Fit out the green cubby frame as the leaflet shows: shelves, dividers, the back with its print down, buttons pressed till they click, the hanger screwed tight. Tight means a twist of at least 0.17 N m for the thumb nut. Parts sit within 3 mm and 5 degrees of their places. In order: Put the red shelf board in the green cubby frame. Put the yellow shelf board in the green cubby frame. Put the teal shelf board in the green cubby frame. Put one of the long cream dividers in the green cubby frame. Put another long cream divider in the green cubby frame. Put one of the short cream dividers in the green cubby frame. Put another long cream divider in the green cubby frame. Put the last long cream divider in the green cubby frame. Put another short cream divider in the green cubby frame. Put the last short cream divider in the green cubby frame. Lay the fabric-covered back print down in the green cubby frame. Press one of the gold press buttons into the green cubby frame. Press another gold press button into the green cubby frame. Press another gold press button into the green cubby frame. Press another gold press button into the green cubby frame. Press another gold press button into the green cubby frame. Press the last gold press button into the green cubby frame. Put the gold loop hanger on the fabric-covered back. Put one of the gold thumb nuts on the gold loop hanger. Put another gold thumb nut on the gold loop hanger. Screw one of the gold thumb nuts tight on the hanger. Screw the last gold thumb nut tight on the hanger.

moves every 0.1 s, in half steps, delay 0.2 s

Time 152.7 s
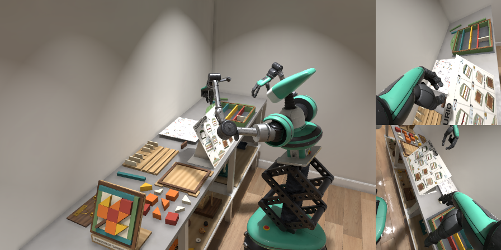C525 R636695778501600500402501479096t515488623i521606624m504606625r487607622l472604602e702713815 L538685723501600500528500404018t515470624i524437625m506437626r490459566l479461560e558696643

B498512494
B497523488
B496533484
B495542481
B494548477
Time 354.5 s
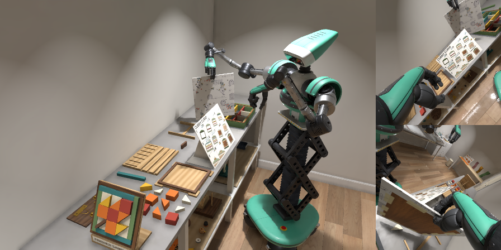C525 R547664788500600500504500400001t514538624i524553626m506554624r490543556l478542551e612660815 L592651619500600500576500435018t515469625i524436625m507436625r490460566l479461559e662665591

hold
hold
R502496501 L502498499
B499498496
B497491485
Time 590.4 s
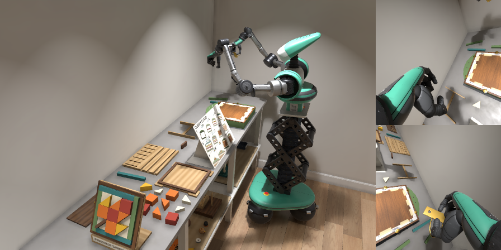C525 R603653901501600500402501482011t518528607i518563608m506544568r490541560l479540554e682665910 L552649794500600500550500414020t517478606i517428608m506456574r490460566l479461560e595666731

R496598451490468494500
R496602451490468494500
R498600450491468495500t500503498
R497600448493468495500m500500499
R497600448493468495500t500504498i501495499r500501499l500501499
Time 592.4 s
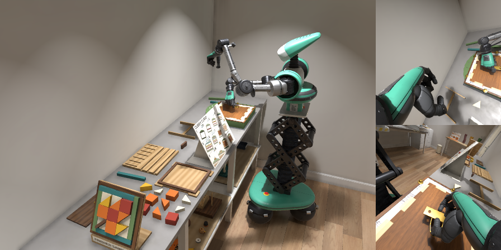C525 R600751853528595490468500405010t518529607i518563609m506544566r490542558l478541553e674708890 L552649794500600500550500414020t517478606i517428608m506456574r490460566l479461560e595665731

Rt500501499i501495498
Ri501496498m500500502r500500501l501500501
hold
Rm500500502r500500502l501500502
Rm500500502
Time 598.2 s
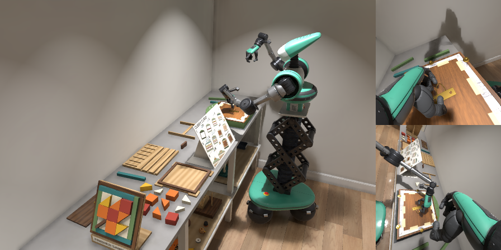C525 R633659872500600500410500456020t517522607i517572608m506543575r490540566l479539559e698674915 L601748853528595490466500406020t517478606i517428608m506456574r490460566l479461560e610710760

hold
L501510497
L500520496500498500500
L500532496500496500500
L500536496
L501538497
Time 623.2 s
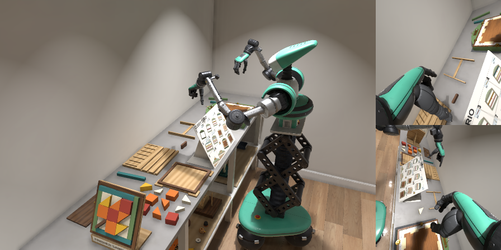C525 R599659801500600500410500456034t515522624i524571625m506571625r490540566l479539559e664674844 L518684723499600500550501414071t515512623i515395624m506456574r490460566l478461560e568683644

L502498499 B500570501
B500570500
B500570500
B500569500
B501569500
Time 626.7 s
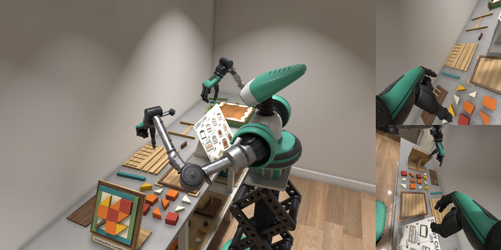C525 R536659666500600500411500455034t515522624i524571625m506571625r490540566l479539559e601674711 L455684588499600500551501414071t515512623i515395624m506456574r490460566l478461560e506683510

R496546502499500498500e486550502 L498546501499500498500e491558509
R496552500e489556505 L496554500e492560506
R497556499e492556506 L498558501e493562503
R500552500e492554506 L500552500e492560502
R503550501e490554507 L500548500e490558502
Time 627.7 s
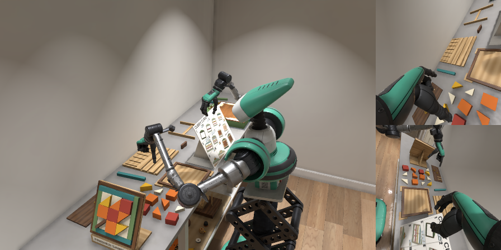C525 R535681667501600500410501456034t515522624i524571625m506571625r490540566l479539559e597697713 L455706588500600500551500414071t515512623i515395624m506456574r490460566l478461560e503709512

R502542499e484546508 L502540499e488552503
R502540499e484546508 L502538499e486552504
R502534499e482542509 L502532499e485550505
R504522498e477532507 L504520498e482542509
R504508498 Le487524506
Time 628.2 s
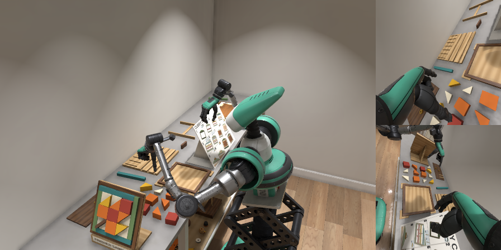C525 R535693667501600500410500456034t515522624i524571625m506571625r490540566l479539559e594710715 L455718588500600500551500414071t515512623i515395624m506456574r490460566l478461560e500723512

R504500498501500502500 L502498499501500502500
R504496498
hold
hold
hold
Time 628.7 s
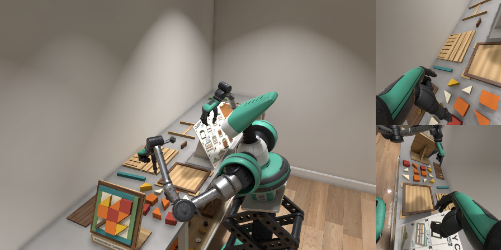C525 R536695667500600500410500456034t515522624i524571625m506571625r490540566l479539559e590714716 L455720588499600501551501414071t515512623i515395624m506456574r490460566l478461560e498728513

hold
hold
hold
hold
L498500501t500497501i500502501
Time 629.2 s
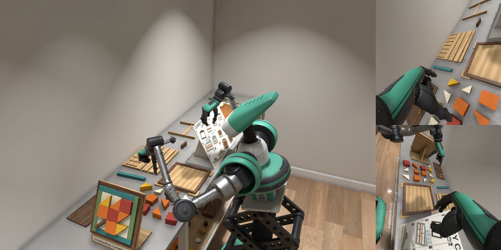C525 R536695667500600500410500456034t515522624i524571625m506571625r490540566l479539559e590714716 L455720588499600501551501414071t515512623i515395624m506456574r490460566l478461560e498728513

L486504498500496500500t500490501i500512502
L468510498500490500500t500485501i500517502
L439520493500482500500t500488500i500513500
L414526492500474500500t500489500i500510500
L397532489500468500500t500488500i500511500
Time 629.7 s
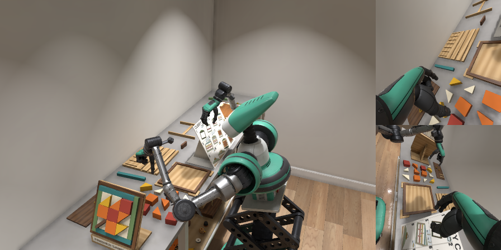C525 R536695667500600500410500456034t515522624i524571625m506571625r490540566l479539559e590714716 L451721588499600501555501416051t515499625i515409626m506456574r490460566l478461560e498728513

L391534490500466500500t500486500i500512500
L391534490500466500500t500489500i500511500
L390532488500466500500t500491500i500505500
L393534484501464502500t500498500i500504500
L400536481499464503500t500498500
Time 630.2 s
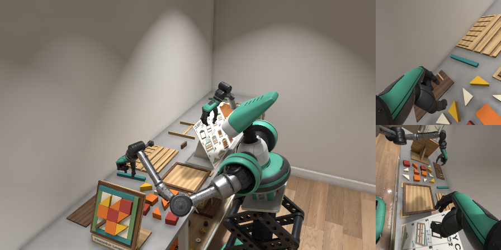C525 R536695667500600500410500456034t515522624i524571625m506571625r490540566l479539559e590714716 L425730585501600500575499434025t515482625i515426626m506456574r490460566l478461560e494727520

L414538472499462503500t500498499i500505499
L427538464499460503500t501493499i501508499m500500497r500500497l501500497
L436538455499460503500t500499500i499500500m500500501r500500501l501500500
L445538453499460503500i500497500m500500501l500500501
L454532460501466502500i499496500
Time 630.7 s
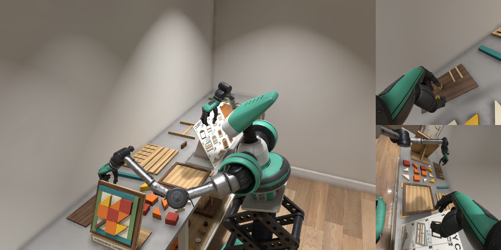C525 R536695667500600500410500456034t515522624i524571625m506571625r490540566l479539559e590714716 L403739578501600500592499462016t515475624i516433625m506456572r490460564l479461558e491724529

L466526470501472502500
L473522475498476501500
L475524476498478501500
L473536475500480500500
L474548477501484502500
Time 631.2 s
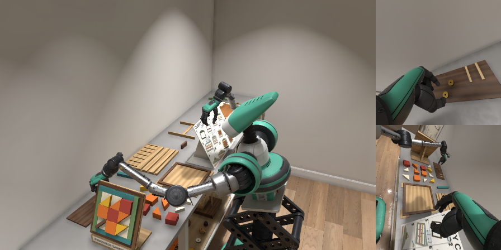C525 R536695667500600500410500456034t515522624i524571625m506571625r490540566l479539559e590714716 L393747569501600500599499487020t515478624i515429625m506456574r490460566l478461560e490724532

L482546486
L493536494
L499518498
hold
hold
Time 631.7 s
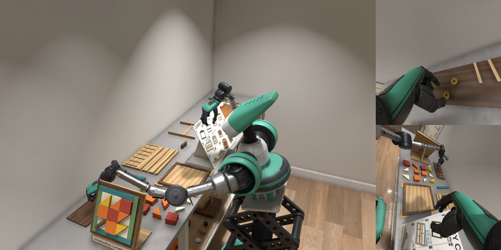C525 R536696667500600500410500456034t515522624i524571625m506571625r490540566l479539559e590714716 L388757566500600500600500496020t515478624i515429625m506456574r490460566l478461560e490725534

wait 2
L503514496
L504528494500498500500
L503542492
L500544496
L501538497
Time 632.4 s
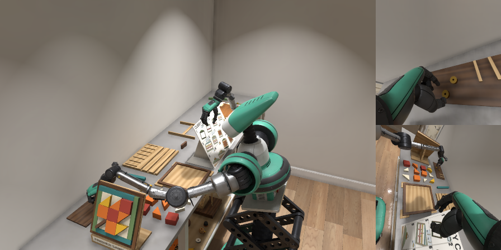C525 R536696667500600500410500456034t515522624i524571625m506571625r490540566l479539559e590714716 L389760565500600500600500496020t515478624i515429625m506456574r490460566l478461560e491727533

L503526501
L502512499
hold
hold
L500500500t500497500i500502500
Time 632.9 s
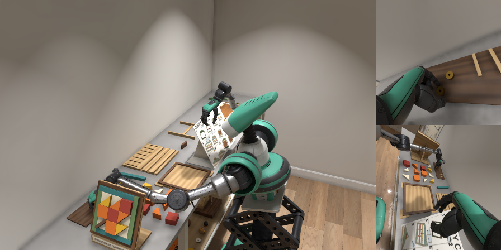C525 R536695667500600500410500456034t515522624i524571625m506571625r490540566l479539559e590714716 L389767564500600500600500497020t515478624i515429625m506456574r490460566l478461560e492730533

Lt500494500i500504500
hold
Lt500495500i500504500
Lt500496500i500504500
Lt500496500i500504500
Lt500495500i500504500
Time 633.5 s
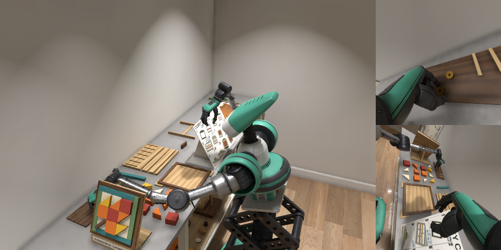C525 R536695667500600500410500456034t515522624i524571625m506571625r490540566l479539559e590714716 L389767564500600500600500497013t515472624i515433625m506456574r490460566l478461560e492730533

Lt500498500i500501500
Lt500494498i501505498m500500499r500500498l500500499
Lt501490497i502509497m500500497r500500497l501500497
Lt501489496i502511497
Lt501489497m500500497r500500497l501499497
Lm500500497r500500497
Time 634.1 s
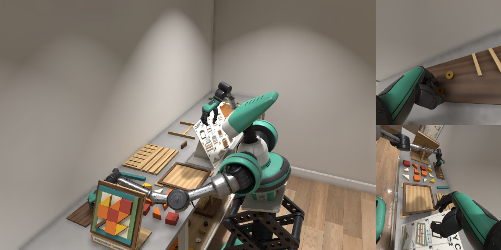C525 R536696667500600500410500456034t515522624i524571625m506571625r490540566l479539559e590714716 L389767564500600500600500497009t515470624i516436625m507456573r490460565l479461559e492730533

Lm500500497l500500498
Lm500500497r500500497l500500498
hold
L500496500m500500497r499500497l500499498
L500488500
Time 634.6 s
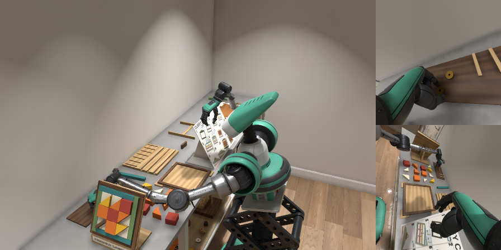C525 R536695667500600500410500456034t515522624i524571625m506571625r490540566l479539559e590714716 L389767564500600500600500497008t515469624i516436625m507456568r491460561l479460555e492730533

L500470500m500500497r500499498l500499498
L503450501
L515430504498504501500e496476486
L531418510498512501500i501510497m500499499r499499499l500499499e501480473
L549416514500520500500
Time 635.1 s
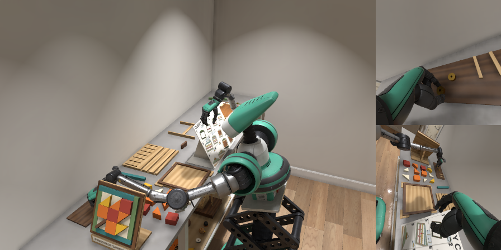C525 R536696667500600500410500456034t515522624i524571625m506571625r490540566l479539559e590714716 L389762564500600500600500497008t515469624i516436625m507456564r490459557l478459552e491729532

L563420521501528497500
L571422524499532498500r500498499
L576420526499534498500
L578420525501534497500
L578420525501532497500
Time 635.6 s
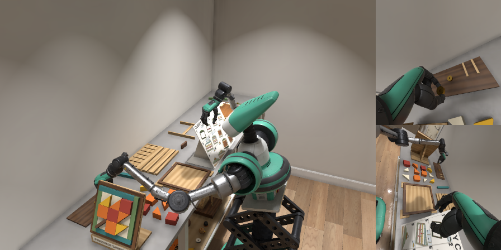C525 R536696667500600500410500456034t515522624i524571625m506571625r490540566l479539559e591714716 L401742569500600499598500479009t515469624i515436625m507455563r490458556l478458551e493726524

L576422524501532497500
L576422526500532500500
L576422526499534498500
L576420526501534497500
L576420526501534497500
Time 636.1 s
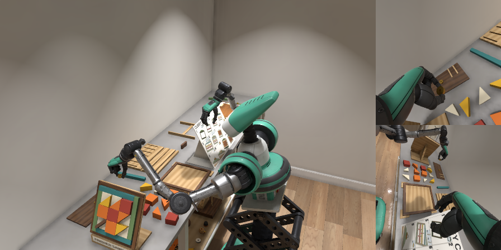C525 R536696667500600500410500456034t515522624i524571625m506571625r490540566l479539559e591714716 L420723575499600499588500453009t515469624i515436625m507455563r490457556l478458551e494723519

L576420526502532499500e490466507
L576420526500532500500e492452497
L576420526499532498500e497438488
L574422525501532497500e500432487
L571426524501530497500e502434490
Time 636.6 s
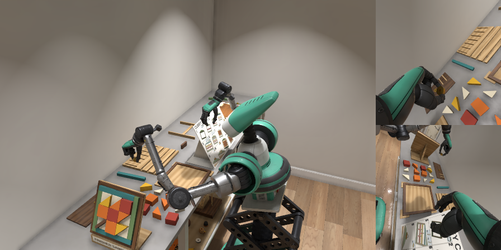C525 R536696667500600500410500456034t515522624i524571625m506571625r490540566l479539559e591714716 L439703582499600499571500430009t515469624i515436625m507455563r490457556l478458551e492716520

L560440518501526497500e501448497
L542456513502518499500e502460499
L522474509502510499500e502474499
L511486504e503486496
hold
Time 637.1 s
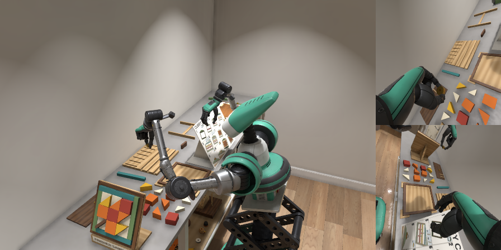C525 R536696667500600500410500456034t515522624i524571625m506571625r490540566l479539559e591714716 L455687587500600499553499415009t515469624i515436625m507455563r490457556l478458551e492702518

L500498500502502499500
hold
hold
hold
B500504500
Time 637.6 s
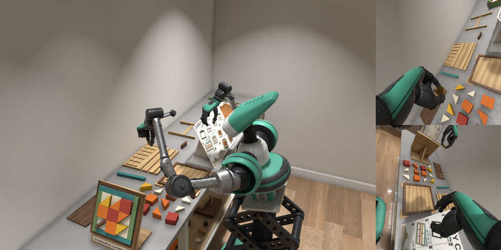C525 R536696667500600500410500456034t515522624i524571625m506571625r490540566l479539559e591714716 L456685588500600500551500414009t515469624i515436625m507455563r490457556l478458551e492700518

B500510500
B500519500
B501526500
B501534499
B501540499
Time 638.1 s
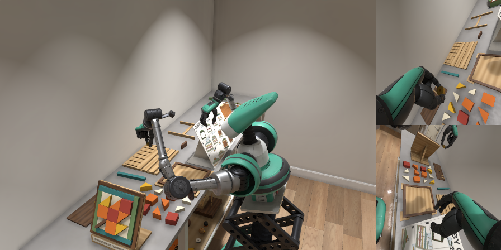C525 R534696663500600500410500456034t515522624i524571625m506571625r490540566l479539559e589714712 L454685584500600500551500414009t515469624i515436625m507455563r490457556l478458551e491700514

B500547500
B501553500
Lt502490497 B501559499
B501563499
B501566500
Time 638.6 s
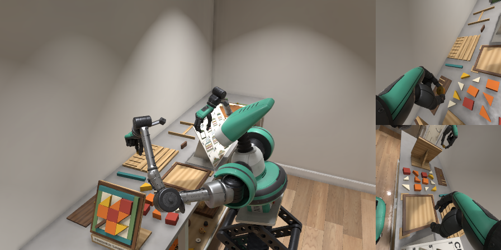C525 R524696642500600500410500456034t515522624i524571625m506571625r490540566l479539559e580714693 L444685563500600500551500414009t515469624i515436625m507455563r490457556l478458551e482700495

B501569500
B501571499
B501572499
B502572499
B502571500
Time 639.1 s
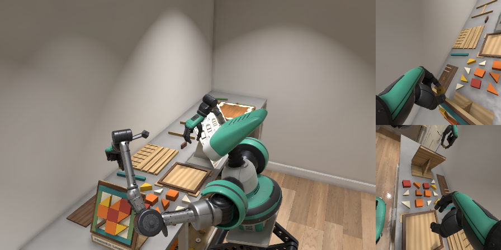C525 R509696611500600500410500456034t515522624i524571625m506571625r490540566l479539559e566714663 L429685532500600500551500414009t516469624i515436625m507455563r490457556l478458551e467700465

B501570500
B501567500
B501563499
B501558499
B501554499
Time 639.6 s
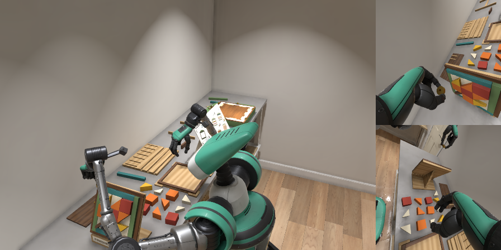C525 R493695579500600500410500456034t515522624i524571625m506571625r490540566l479539559e550714631 L413685500500600500551500414009t516469624i515436625m507455563r490457556l478458551e451700433

B501548500
B501542500
B500535500
B500527499
Lt499490497 B500519500
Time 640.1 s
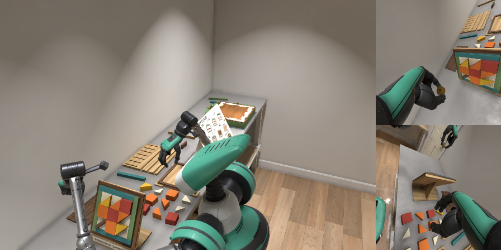C525 R482695557500600500410500456034t515522624i524571625m506571625r490540566l479539559e539714607 L402685478500600500551500414009t516469624i515436625m507455563r490457556l478458551e439700410

B501511500
hold
hold
hold
hold
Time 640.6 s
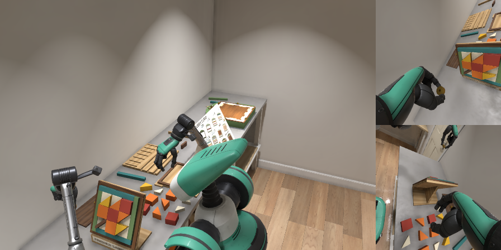C525 R479696551500600500410500456034t515522624i524571625m506571625r490540566l479539559e535714600 L399685472500600500550500414009t515469624i515436625m507455563r490457556l478458551e435700402

hold
hold
hold
hold
hold
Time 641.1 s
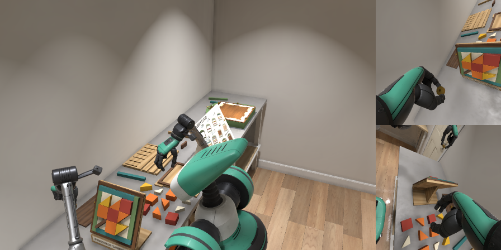C525 R479696551500600500410500456034t515522624i524571625m506571625r490540566l479539559e535714600 L399685472500600500550500414009t515469624i515436625m507455563r490457556l478458551e435700402

hold
R492504511500502500500e515496504 Lt502490497
R478512524500506500500e535490508
R460522546500512500500e549486510
R446530564500516500500e538494506
R437538577500518500500
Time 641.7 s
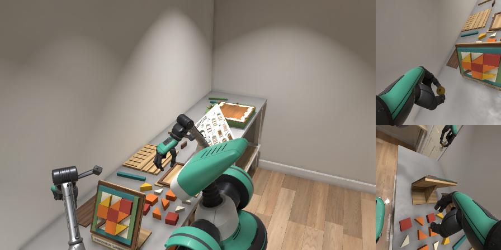C525 R477697553500600500409500458034t515522624i524571625m506571625r490540566l479539559e538713600 L399685472500600500550500414009t516469624i515436625m507455563r490457556l478458551e435700402

R430540581500520500500
R428542581501520502500
R428542581501520502500
R429540583501520502500
R429540583501520502500
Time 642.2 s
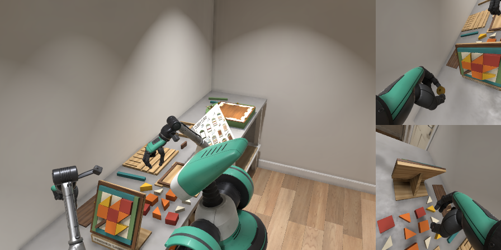C525 R462706571501600500404501472034t515522624i524571625m506571625r490540566l479539559e541714601 L399685473500600500550500414009t516469624i515436625m507455563r490457556l478458551e435700402

R429542583501520502500
R428542581501522502500
R428542575503522501500
R425540561503522501500
R420542532503522501500
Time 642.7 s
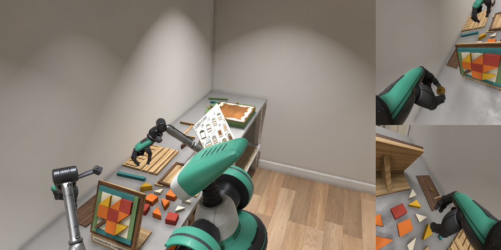C525 R444716592501600499401501489034t515522624i524571625m506571625r490540566l479539559e534717599 L399685473500600500550500414009t516469624i515436625m507455563r490457556l478458551e435700402

R413544500501522502500 Lt500490498i502511497
R408548471502522504500e441508475
R407548454503524501500e439506470
R408548447503524501500
R405548446501524502500
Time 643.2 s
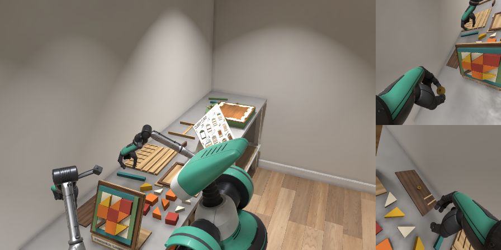C525 R423728598501600499400501508034t515522624i524571625m506571625r490540566l479539559e521719594 L399685473500600500550500414009t516470624i516436625m507455563r490457556l478458551e435700402

R406548448501524502500
R405546446501526502500
R408548447501526502500
R410550448501526502500
R426554458502520504500
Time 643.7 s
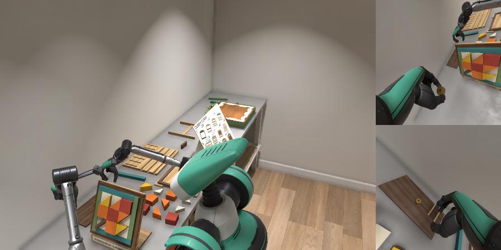C525 R400740586501600499404501529034t515522624i524571625m506571625r490540566l479539559e502720582 L399685473500600500550500414009t516470624i516436625m507455563r490457556l478458551e435700402

R446556466502512504500
R471550481501506502500
R487536491
R496520497
hold
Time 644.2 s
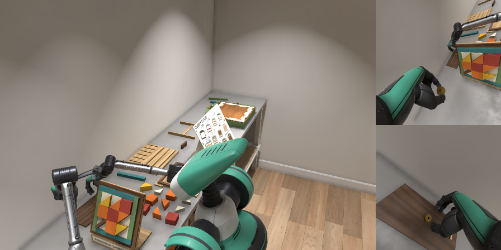C525 R384753577501600499409501542034t515522624i524571625m506571625r490540566l479539559e490719567 L399685472500600500550500414009t516470624i516436625m507455563r490457556l478458551e435700402

hold
hold
hold
R502514504
R503528505
R501542506503500501500
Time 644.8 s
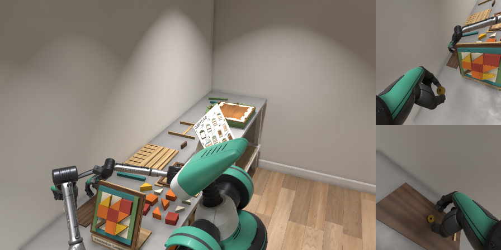C525 R383756576500600500409500542034t515522624i524571625m506571625r490540566l479539559e490721567 L399685473500600500550500414009t516470624i516436625m507455563r490457556l478458551e435700402

R500546504
R501540502
R500528500
R500512500
hold
